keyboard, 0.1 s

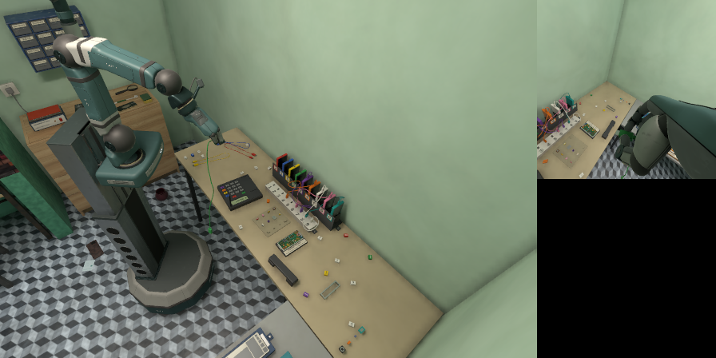R -168 617 764, 17 94 29, 66 11 -74, 1, tips 17 37 107, 18 59 108, 6 45 63. Base. Camera 1249, 1 73 69, 100 -1 0

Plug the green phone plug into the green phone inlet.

> x1 B -10 0 3.3
